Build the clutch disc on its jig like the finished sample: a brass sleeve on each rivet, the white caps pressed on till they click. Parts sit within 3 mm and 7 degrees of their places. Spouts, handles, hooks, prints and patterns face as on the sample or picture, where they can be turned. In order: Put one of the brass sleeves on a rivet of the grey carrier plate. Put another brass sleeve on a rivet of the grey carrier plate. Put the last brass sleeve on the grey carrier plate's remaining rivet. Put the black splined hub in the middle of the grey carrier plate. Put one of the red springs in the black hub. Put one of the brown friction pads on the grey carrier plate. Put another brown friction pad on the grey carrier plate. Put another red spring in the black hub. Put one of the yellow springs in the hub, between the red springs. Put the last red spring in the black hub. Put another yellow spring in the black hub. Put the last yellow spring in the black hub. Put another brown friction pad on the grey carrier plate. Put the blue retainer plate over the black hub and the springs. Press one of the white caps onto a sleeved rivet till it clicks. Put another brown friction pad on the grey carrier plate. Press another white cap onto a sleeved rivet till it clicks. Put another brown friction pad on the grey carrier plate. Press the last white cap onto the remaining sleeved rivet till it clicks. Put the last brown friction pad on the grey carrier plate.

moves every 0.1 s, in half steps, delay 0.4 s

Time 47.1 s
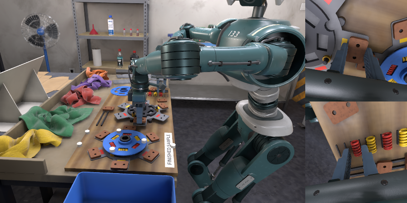C524 R514604521499600500400499507021e554531583 L491603437499600500498500400031e518527371

L502504500
L502506500500498502500
L500506500
L500506500500500500500
L500506500
L500506500
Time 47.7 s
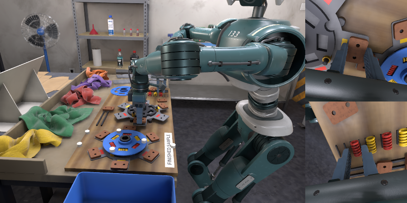C524 R514604521499600500400499507021e554531583 L491604437499600500498500400031e518527371

L500502500
hold
hold
R502508500500498500500
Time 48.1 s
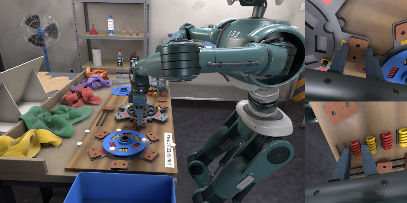C524 R514604521499600500400499507021e554531583 L491605437499600500499500400031e518528371

R502516502500496500500
R502516502500496500500
R502512500
R500508500
hold
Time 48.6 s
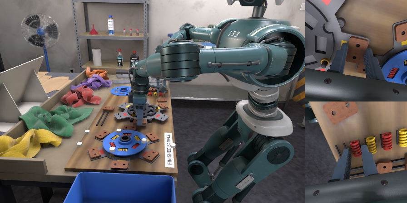C524 R515606521499600500400499506021e554532583 L491605437499600500499500400031e518528371

hold
R500500500500500500479 L500500500500500500510
L500500500500500500508
hold
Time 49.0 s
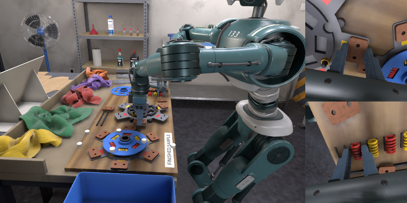C524 R515608522499600500400499504021e554533582 L491605437499600500499500400031e518528371

hold
hold
hold
R502474498 L500486500
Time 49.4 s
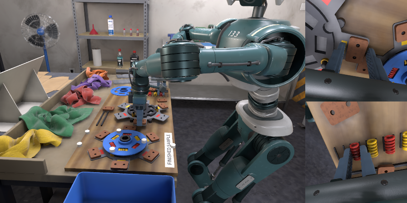C524 R514608522499600500400499504015e554533582 L491605437499600500499500400039e518528371

R500448492500502500500e498474500 L496476498e502492498
R493440466500508500500 L476480491500498500500e500488502
R486448436500516500500 L448492483500494500490e498498504
R480468414500520500500 L415498474500492500500e494506512
R478490401500522500500 L393500467500492500500
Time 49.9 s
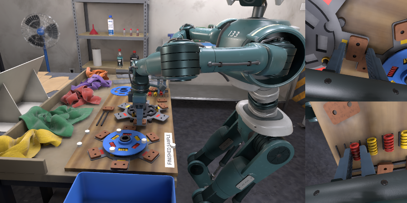C524 R515602521499600500400499505015e554530583 L491603437499600500499500400039e519527371

R479502396500524500500 L385500463500490500500
R479500396500524500500 L385500463500490500500
R482500406500522500500 L397500467500492500500
R482500416498520502500e456496425 L407502472500492500500
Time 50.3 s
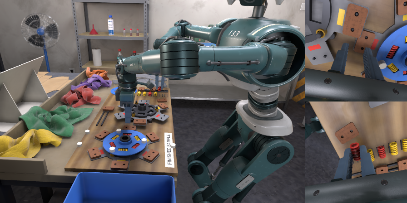C524 R511595503499600501402499519015e540527571 L474601432499600500504500400029e517528374

R482500416498520502500 L421508478500492502500
R480500406498522500500 L444520485
R482500406500522500500 L468524489498498502500
R484500416500520502500 L486514496
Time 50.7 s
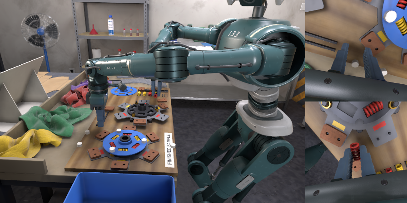C524 R506595482499600501407499536015e527527553 L450602424500600501511501401029e513533386

R486508438498514502500 L496502500
R493526468498508500500
R498532492
R500518500
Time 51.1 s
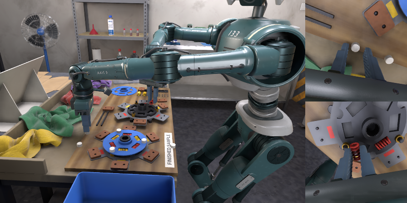C524 R502595460499600500414499552015e519528534 L442605422499600501514501401029e512538397

hold
hold
hold
R500502502
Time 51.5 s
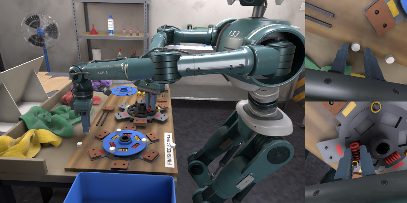C524 R501600458500600500416500554015e519531530 L442605422499600500513501401029e512538397

hold
R500504502
R500506502
R500508502
R500508500
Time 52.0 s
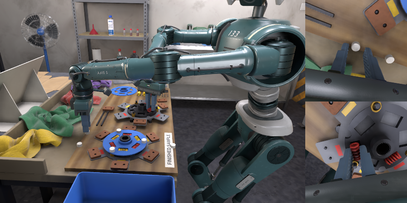C524 R501600458499600500416500554015e519532530 L442605422499600500513501401029e512538397

R500508500
R500508500
R500504500
hold
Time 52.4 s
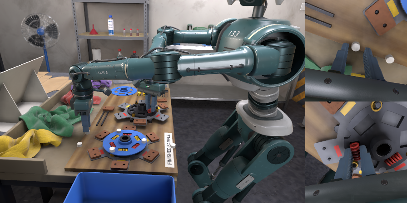C524 R501602458500600500416500554015e519532530 L442605422499600500514501401029e512538397

hold
R500500500500500500510
R500500500500500500505
hold
hold
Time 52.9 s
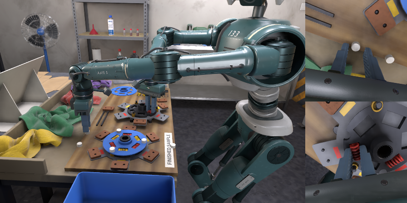C524 R501603458499600500416500554015e519533530 L442605422499600500514501401029e512538397

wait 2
R500476500
R500454500
R500462502
R500482510502498500500
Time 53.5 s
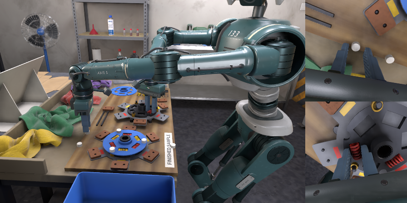C524 R501602458500600500416500554020e519533530 L442605422499600500513501401029e512538397

R503492538500490500500
R506498568500484500500
R506500594500478500500
R509500608500474500500
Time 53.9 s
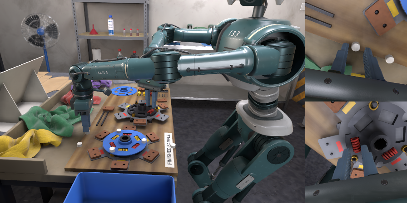C524 R501596459499600500415499553020e519529531 L442605422499600500513501401029e512538397

R511500612500474498500
R511500614502474498500e554488595
R509500614502474500500
R509500610500474500500
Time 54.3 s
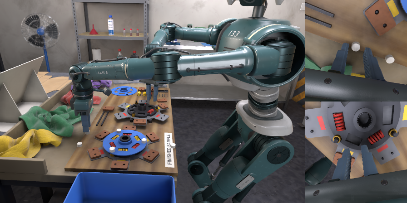C524 R503595478499600500408499539020e525528550 L442605422499600500513501401029e512538397

R509502612500472500500
R509508602500474500500
R506536574502482500500
R505560544502490498500
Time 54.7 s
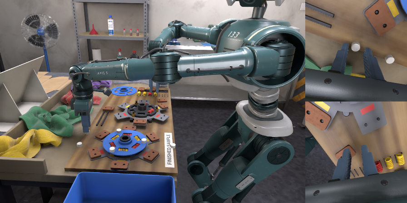C524 R505595504499600500402499519020e539527570 L442605422499600500514501401029e512538396

R501544520
R498514506500498500500
hold
hold
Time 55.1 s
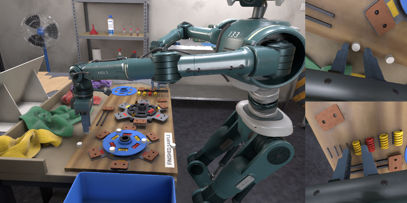C524 R507604522500600500400500505020e550531580 L442605422499600500514501401029e512538396

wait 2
R502508500500502500500
R502516500500504500500e496500496
R500516500
R500512500500502500500
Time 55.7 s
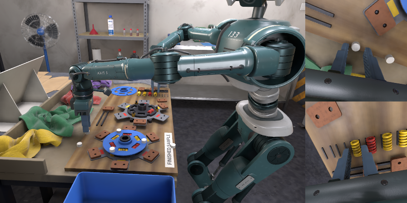C524 R507604522499600500400499504020e551532580 L442605422499600500514501401029e512538396

R502508500
R500502500
hold
R500500500500500500480
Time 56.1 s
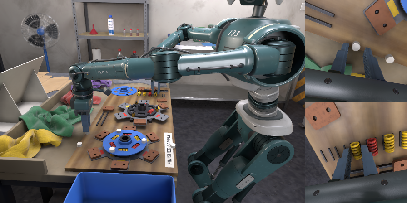C524 R507607522499600500400499506020e550532580 L442605422499600500514501401029e512537397

hold
hold
hold
hold
hold
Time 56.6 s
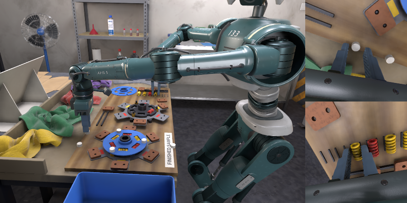C524 R507608522499600500400499507016e550532580 L442605422499600500513501401029e512537397

R502476498
R502452490500498498500
R497456460500488500500
R492472428500478500500
R490488404502472500500e430490438
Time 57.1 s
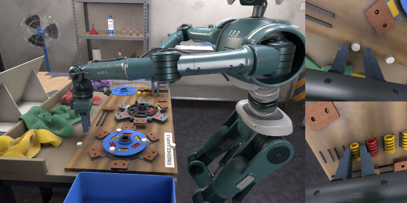C524 R507606522499600500400499506015e550531580 L442605422499600500514501401029e512537397

R487496388500466500500e424494422
R489500384498466500500e430500416
R489500384498466500500
R489500384500466502500
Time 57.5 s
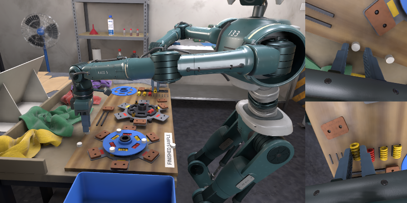C524 R505599504500600501401500488015e540529572 L442605422499600500514501401029e512537397

R489502392500468502500
R492504422498476500500
R495508456498486500500
R498508482
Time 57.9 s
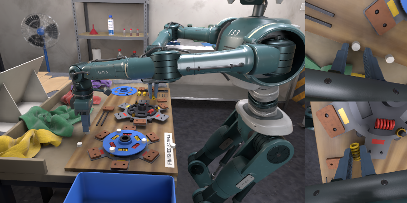C524 R503599478499600501407500463015e526529551 L442605422499600500513501401029e512537397

R500502496
R500500500500500500500
hold
hold
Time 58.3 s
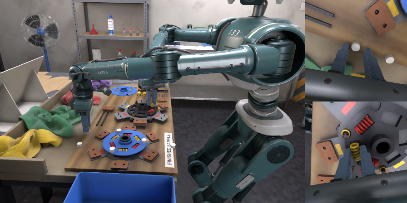C524 R502600469499600500411499454015e521531540 L442605422499600500513501401029e512537397

R500502502
R500504504
R500506502
R498508500
R498510500
R500510500
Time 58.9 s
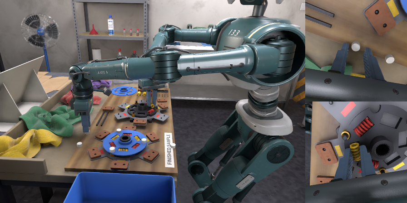C524 R502600469499600500411499454015e521531541 L442605422499600500513501401029e512537397

hold
hold
hold
R500500500500500500510
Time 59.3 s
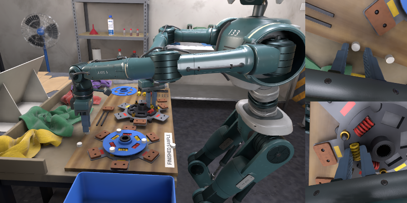C524 R502603470499600500411499454015e521532540 L442605422499600500514501401029e512537397

R500500500500500500505
hold
hold
hold
hold
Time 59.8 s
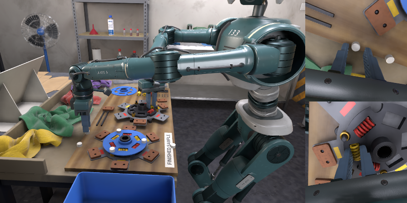C524 R502603470499600500411499454020e521532540 L442605422499600500514501401029e512537397

R500486500
R500474504
R499478528500508500500
R497490558500516500500
R496498590500526500500
R495500612500532500500e548492593
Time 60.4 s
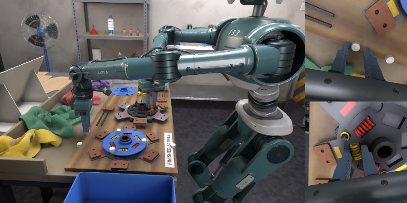C524 R502601470499600500411499454020e521531541 L442605422499600500514501401029e512537397

R493500624500536500500e558492597
R493500624500536500500e564494588
R495508622500536498500
R495514614500534498500
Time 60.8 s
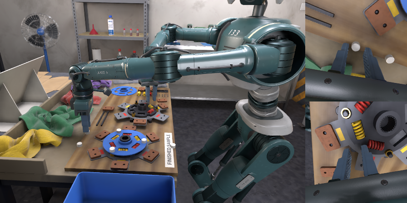C524 R501599488499600500404499471020e529529557 L442605422499600500513501401029e512537397

R496524582502524500500
R499532550502514500500
R501522522502506500500
R498506506
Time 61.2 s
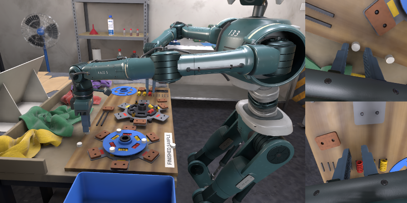C524 R500600515499600499400499498020e544530575 L442605422499600500514501401029e512537397

hold
hold
R500508498
R500516498
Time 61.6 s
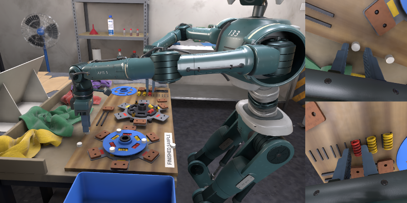C524 R500604522499600500400499505020e547531578 L442605422499600500514501401029e512537397

R500516500
R500510500
R500506500
hold
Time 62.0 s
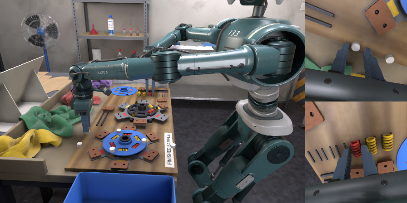C524 R500607522499600500400499505020e547532577 L442605422499600500514501401029e512537397

hold
R500500500500502500480
hold
hold
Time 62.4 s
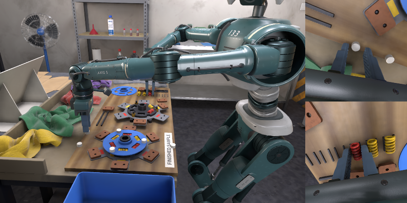C524 R500608522499600500400499505020e547533577 L442605422499600500513501401029e512537397

hold
hold
hold
R500474496500498500500
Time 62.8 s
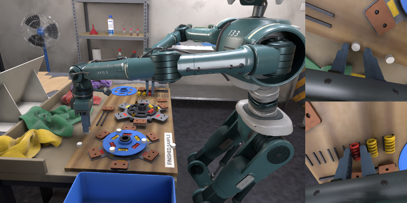C524 R499608522499600500400499506015e547533577 L442605422499600500513501401029e512537397

R498448488
R489434458500490500500
R478436425500480500500e451466453
R469460399500476500500
R467488383500472500500
R467500375500470500500
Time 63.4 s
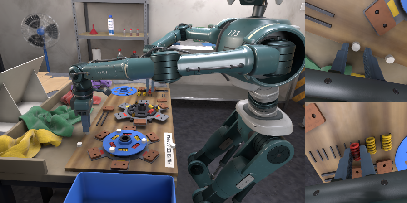C524 R499598518499600500400499502015e545529575 L442605422499600500513500401029e512537397

R465500375500470500500
R465500375498470500500
R465502377498470502500
R469500389498472502500
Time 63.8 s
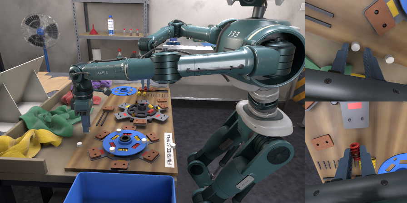C524 R492593496499600501401500484015e529527556 L442605422499600500514501401029e512538396

R474504409500478502500
R485528446500486500500
R494546482
R496534500
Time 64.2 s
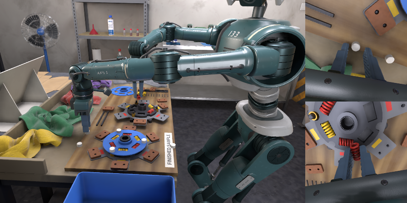C524 R485593469500600500408500462015e519529532 L442605422499600500513501401029e512538396

R498512502
hold
hold
hold
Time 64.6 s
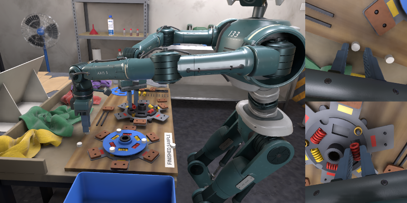C524 R482599459500600500411500454015e518533523 L442605422499600500513501401029e512538396

R500502502
R500504502
R502506500
R500508500
R500508500
R500508500
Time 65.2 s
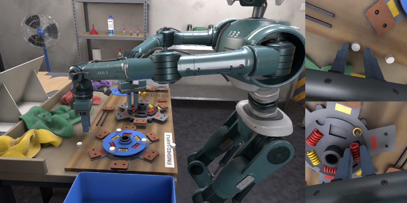C524 R482600459500600500411500454015e518533524 L442605422499600500513501401029e512538396

R500508500
R500506500
R500504500500500502500
hold
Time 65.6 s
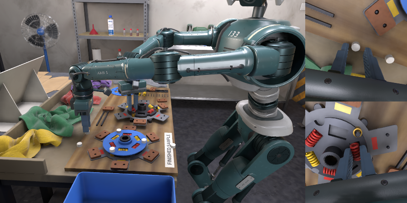C524 R482602459500600500411500454015e518534524 L442605422499600500514501401029e512538396

hold
R500500500500500500510
R500500500500500500505
hold
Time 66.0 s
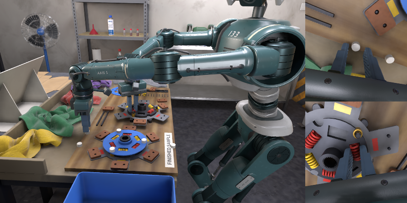C524 R482603459499600500411499454015e518535524 L442605422499600500513501401029e512538396

hold
hold
hold
R500476500
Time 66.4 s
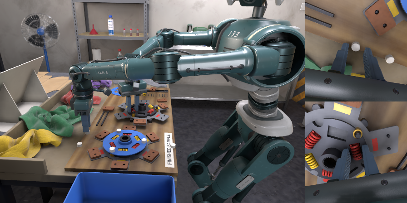C524 R482603459499600500411499454020e518535524 L442605422499600500514501401029e512538396

R500454500
R500460502
R500480510500504500500e502482512
R501494536500510500500e505484534
R502498568500516500500e510492562
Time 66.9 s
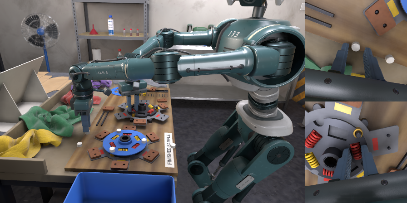C524 R482598459499600500411499454020e518532524 L442605422499600500513501401029e512538396

R502500594500522498500e518494584
R503500608500526498500e526494593
R503500614500526500500
R503500614500526500500
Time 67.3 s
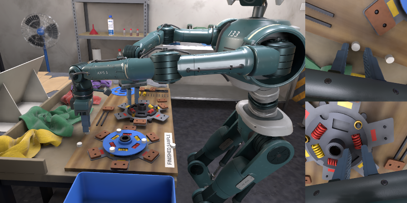C524 R482595465499600500409499458020e519529532 L442605422499600501514501401029e512538397

R503500612500528500500
R503500614500528500500
R503502612500526498500
R503508604500524498500
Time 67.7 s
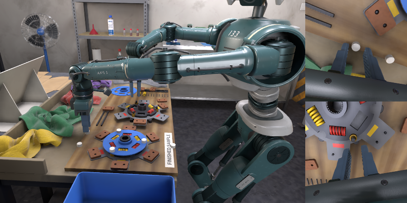C524 R483595489499600500403499477020e526528553 L442605422499600500513501401029e512538397

R504536574502518500500
R503560542502510500500
R500544518
R500516506
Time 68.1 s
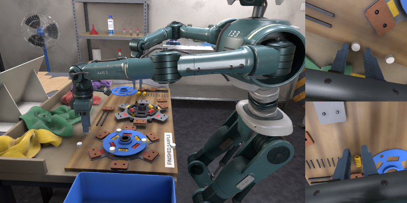C524 R484595514499600499400499498020e537529568 L442605422499600500514501401029e512538397

hold
hold
R500508500500502500500
R500514500500504500500
